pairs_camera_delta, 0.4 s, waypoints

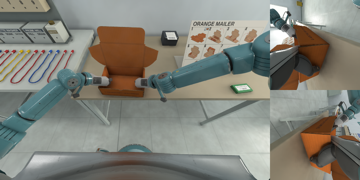R 49 -46 598, 13 -15 98, -99 -1 13, 3, tips 14 36 123, 21 54 125, 9 54 125. L -184 -58 605, -6 -17 98, -99 -7 -8, 3, tips 13 -38 123, 19 -56 124, 4 -56 125. Base. Head 1 57. Camera 500, 0 -55 -84

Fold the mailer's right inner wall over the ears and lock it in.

R: position x=+3 y=-32 z=+23 rotation rx=+0.7 ry=-2.1 rz=-3.1 grip=-3 thumb thumb_x=+6 thumb_y=+35 thumb_z=-18 index index_x=-2 index_y=-25 index_z=-13 middle middle_x=-5 middle_y=-15 middle_z=-7 | L: position x=-4 y=-18 z=+12 rotation rx=+0.7 ry=-1.9 rz=-3.1 grip=-3 thumb thumb_x=+6 thumb_y=-35 thumb_z=-19 index index_x=+1 index_y=+19 index_z=-9 middle middle_x=+1 middle_y=+15 middle_z=-7 | base forward=+0 left=+0 turn_left=+0.0
